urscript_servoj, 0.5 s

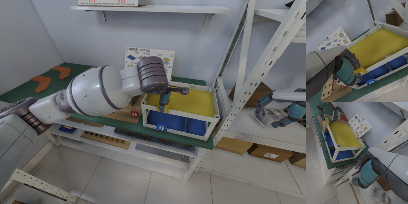R joints -23 75 58 127 86 -66 1, 514 -467 230, 0 0 -100, 91 41 0, 34, tips 22 30 154, 29 85 155, 6 85 154. L joints 95 29 -69 124 43 -95 67, 625 -57 203, 2 -1 -100, -97 26 -2, 28, tips 21 -34 153, 34 -82 155, 9 -82 154. Torso joints 451. Base. Head -1 42. Camera 214 -1 594, 74 -1 -67, -2 -100 0
servoj([-0.3946, 1.3059, 1.0173, 2.2229, 1.5093, -1.1452, 0.0117]) # right
rq_move(181) # right
set_thumb([0.022, 0.030, 0.154]) # right
set_index([0.029, 0.085, 0.155]) # right
set_middle([0.006, 0.085, 0.154]) # right
servoj([1.6536, 0.5097, -1.1996, 2.1674, 0.7534, -1.6665, 1.1703]) # left
rq_move(195) # left
set_thumb([0.021, -0.034, 0.153]) # left
set_index([0.034, -0.082, 0.155]) # left
set_middle([0.009, -0.082, 0.154]) # left
set_torso([0.451])
set_base([0.000, 0.000, 0.0000])
set_head([-0.0162, 0.7338])

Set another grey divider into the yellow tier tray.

servoj([-0.3930, 1.3079, 1.0197, 2.2240, 1.5099, -1.1472, 0.0146]) # right
servoj([1.7058, 0.5444, -1.1563, 2.1320, 0.8495, -1.5953, 1.0238]) # left
set_index([0.034, -0.082, 0.154]) # left
set_middle([0.009, -0.081, 0.154]) # left
set_torso([0.450])
set_base([0.000, 0.000, -0.0004])
set_head([-0.0139, 0.7338])
